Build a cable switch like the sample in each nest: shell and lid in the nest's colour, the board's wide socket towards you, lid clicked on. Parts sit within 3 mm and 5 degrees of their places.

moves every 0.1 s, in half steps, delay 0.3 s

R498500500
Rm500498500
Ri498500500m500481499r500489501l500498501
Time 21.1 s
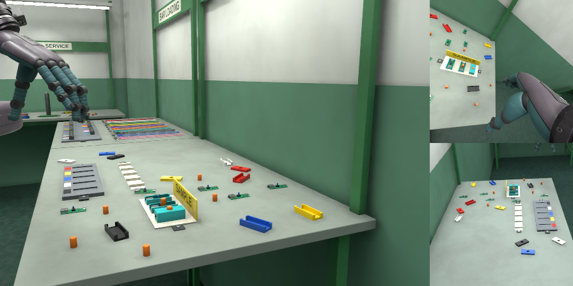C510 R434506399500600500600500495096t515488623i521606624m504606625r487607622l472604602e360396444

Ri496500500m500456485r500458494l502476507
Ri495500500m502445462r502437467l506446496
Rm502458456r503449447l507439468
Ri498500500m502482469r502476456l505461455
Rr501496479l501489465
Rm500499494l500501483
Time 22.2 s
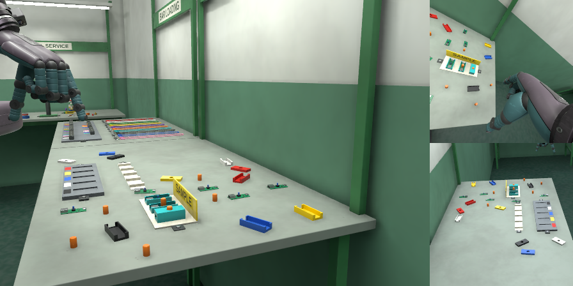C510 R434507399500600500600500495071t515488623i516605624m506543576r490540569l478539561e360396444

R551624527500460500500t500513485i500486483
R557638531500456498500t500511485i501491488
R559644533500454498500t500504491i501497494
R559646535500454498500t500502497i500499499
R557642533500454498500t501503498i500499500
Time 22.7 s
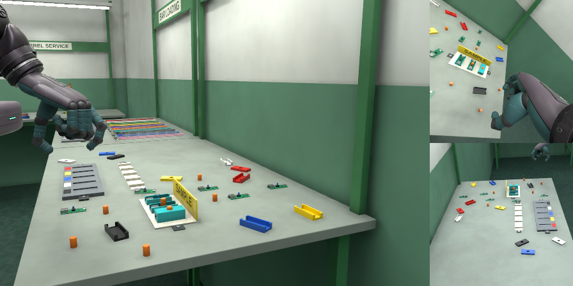C510 R441523403499600500599501513037t515510618i515580614m506544574r490540566l479539560e370403430

R551636529500458498500i500499500
R535616521500466498500e569604452
R518590512500478500500e547580467
R506556506e524550481
R500526502498496500500e508526488
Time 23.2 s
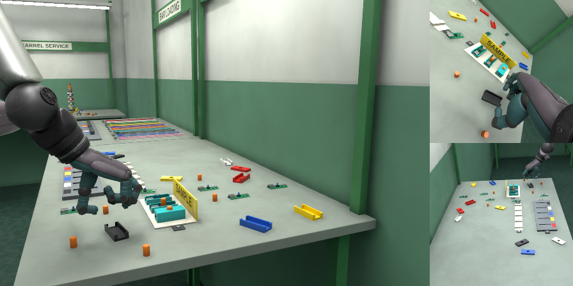C510 R455558410500600500587500549027t516518607i516576608m506544574r490540566l479539560e389427407

Re502508496
hold
hold
hold
hold
R498498502
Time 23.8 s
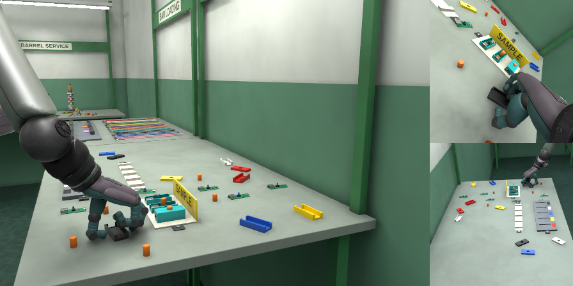C510 R457567411500600500583501556027t516518607i516576608m506544574r490540566l479539560e395438402

R496498502
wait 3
R500484500502508500500
R500472500502520504500
R500468500502544510500
R500472502504566516500
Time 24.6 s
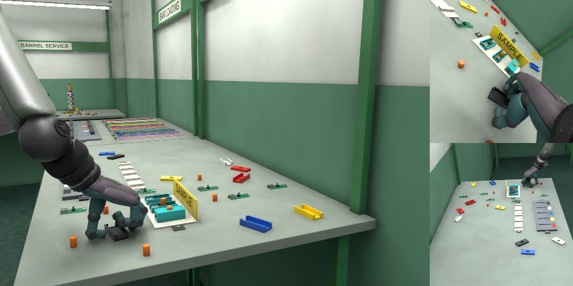C510 R456567411500600500583501555027t516518607i516576608m506544574r490540566l479539560e395438402

R502478502501584522500e511458550
R502480500499590524500e526456569
R502482500495582520500e536460579
R500484500494570518500e546466593
R498488500494560516500e563474626
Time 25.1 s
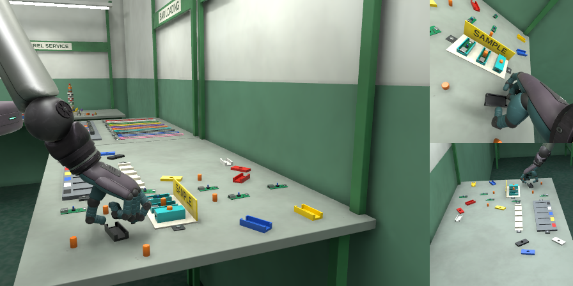C510 R457562411489599504598510515027t516518607i516576608m506544574r490540566l479539560e394431407

R498490500494556514500e576484660
R500490500492556512500e581502688
R502488500490556512500e577524702
R502488498488558512500e569548708
R500490496486564512500e561580718
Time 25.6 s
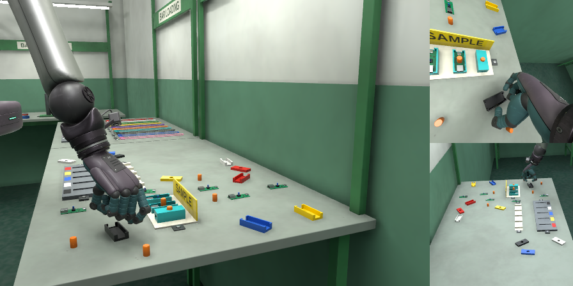C510 R456559411480598509591522464027t516518607i516576608m506544574r490540566l479539560e405424431

R500492496484568510500e549614717
R502492496482576510500e535646705
R504496496478586507500e520674681
R502502494474594505500
R500508494472598503500
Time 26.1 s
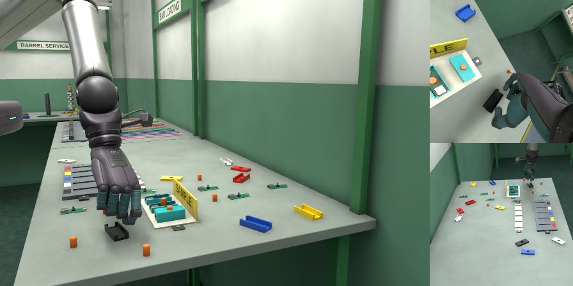C510 R457557411476597511562523425027t516518607i516576608m506544574r490540566l479539560e420435475

R498512494472600499500
R498516496474600495500
R496518498476600489500
R494518498478600485500e513580476
R494518498480598484500
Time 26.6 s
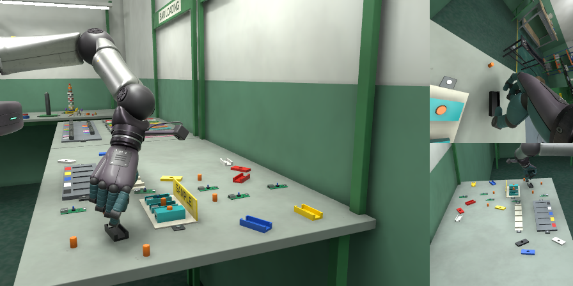C510 R457558410480598509503509400027t516518607i516576608m506544574r490540566l479539560e422471504

R494520498484592484500
R494522500488580484500
R496526498494556488500
R498526500498532492500
R498518498
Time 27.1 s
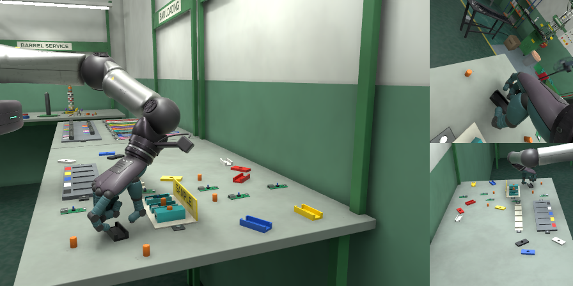C510 R458563410495600501429498429027t516518607i516576608m506544574r490540566l479539560e425488500

hold
hold
R498500500500500500500
hold
hold
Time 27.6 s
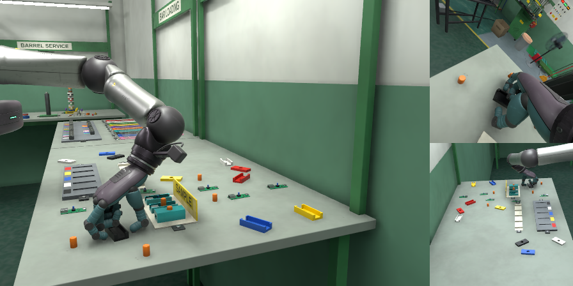C510 R457567410500600500417500445027t516518607i516576608m506544574r490540566l479539560e427490495

R492496506t501509500i501490500
R486492514t500503499i500498499l500500499e492502520
R486492514t500504499i501496499m500500498r500500498l500500498
R490494510t501506500i501495500m501500500r500500499l500500499
R494496504i501496501m500500501l500500501
Rt500502500i500496500m500500501r500500501l500500501
Rt500497499i500499499
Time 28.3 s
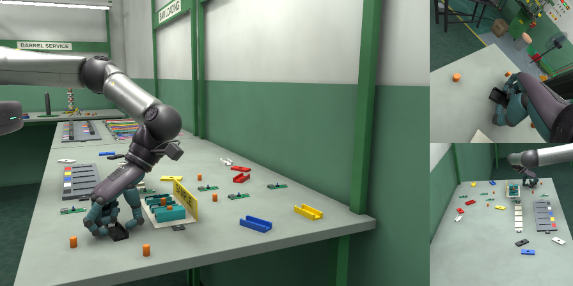C510 R456566412500600500417500445019t517523606i517571607m506544573r490540565l479539559e426490497

Rt499500498i500496498m500500498r500500499l500500499
Rt500504498i501494498m500500497r500500497l501500497
R498496500500498500500t500506498i501493498m500500497
R498474500500494500500t501507499i501493498m500500497r500500497l501501497
R492448508500484498500t501507498i501492497m500500497r500500497l501500498
